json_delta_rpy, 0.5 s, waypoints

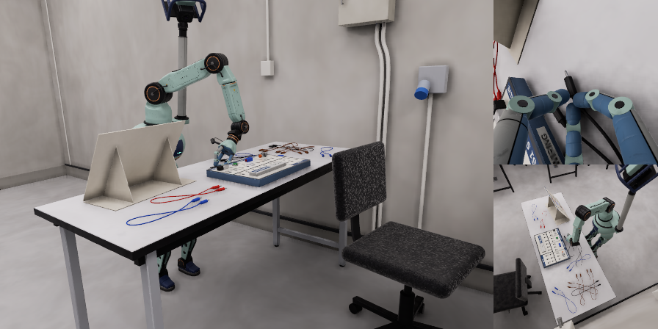R 395 -2 765, 1 -74 -67, -2 67 -74, 5, tips 0 -17 147, 7 1 142, -7 0 142. Base. Camera 1603 -1239 1174, -62 75 -23, 78 63 -3

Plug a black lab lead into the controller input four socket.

{"arm": {"position": {"x": 1.7, "y": -0.2, "z": 23.9}, "rotation": {"roll": -0.1, "pitch": -1.6, "yaw": -1.5}, "grip": 0.00, "thumb": {"thumb_x": 0.0, "thumb_y": -0.2, "thumb_z": 0.1}, "index": {"index_x": -10.1, "index_y": -0.8, "index_z": -5.9}, "middle": {"middle_x": 7.9, "middle_y": 0.1, "middle_z": -3.6}}}
